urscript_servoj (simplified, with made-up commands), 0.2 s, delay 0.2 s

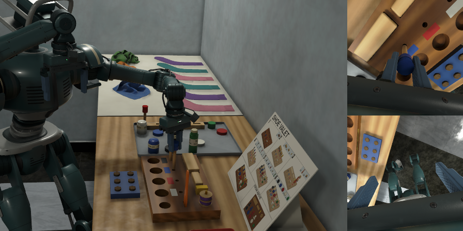R joints 123 30 -83 91 -59 112 -105, 397 -117 399, 0 0 -100, -10 -100 0, 110. L joints 73 49 -66 96 -103 98 35, 505 264 131, 8 -1 -100, -14 -99 0, 25. Torso joints 358. Base. Camera 1449 -822 859, -61 69 -39, 73 68 5
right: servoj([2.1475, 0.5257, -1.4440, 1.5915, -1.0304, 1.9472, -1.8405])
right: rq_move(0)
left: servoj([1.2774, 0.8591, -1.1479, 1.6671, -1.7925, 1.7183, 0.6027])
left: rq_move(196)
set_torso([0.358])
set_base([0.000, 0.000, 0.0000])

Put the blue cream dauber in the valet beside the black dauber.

left: servoj([1.2686, 0.8648, -1.1500, 1.6771, -1.8027, 1.7042, 0.6054])
left: rq_move(255)
set_base([0.000, 0.000, -0.0001])
